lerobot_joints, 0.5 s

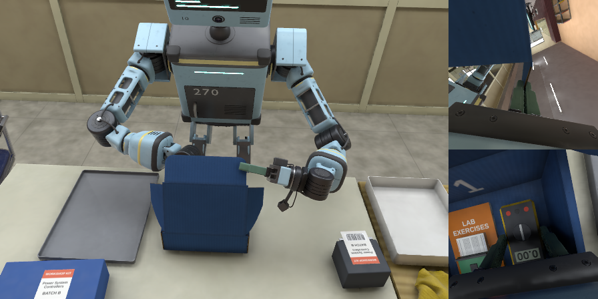R joints 93 24 -83 98 50 -84 73, 537 -75 32, 31 1 -95, 0 -100 0, 63. L joints 75 30 -36 78 140 -71 64, 560 94 282, -12 -98 14, 77 0 64, 2. Torso joints 400. Base. Camera 1314 71 934, -78 -3 -62, -5 100 1
{"right_j1.pos": 92.7, "right_j2.pos": 24.1, "right_j3.pos": -83.0, "right_j4.pos": 97.8, "right_j5.pos": 50.2, "right_j6.pos": -84.0, "right_j7.pos": 73.3, "right_grip.pos": 58, "left_j1.pos": 74.8, "left_j2.pos": 29.6, "left_j3.pos": -35.5, "left_j4.pos": 78.1, "left_j5.pos": 139.8, "left_j6.pos": -71.3, "left_j7.pos": 64.1, "left_grip.pos": 2, "t1.pos": 399.7, "forward.pos": 0.0, "left.pos": 0.0, "turn_left.pos": 0.0}

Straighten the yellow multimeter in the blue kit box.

{"right_j1.pos": 92.8, "right_j2.pos": 23.2, "right_j3.pos": -82.7, "right_j4.pos": 94.6, "right_j5.pos": 50.4, "right_j6.pos": -82.9, "right_j7.pos": 71.3, "right_grip.pos": 71, "left_j1.pos": 75.0, "left_j2.pos": 29.8, "left_j3.pos": -35.7, "left_j4.pos": 78.2, "left_j5.pos": 139.6, "left_j6.pos": -71.2, "left_j7.pos": 64.4, "left_grip.pos": 0, "t1.pos": 399.7, "forward.pos": 0.1, "left.pos": 0.0, "turn_left.pos": 0.0}
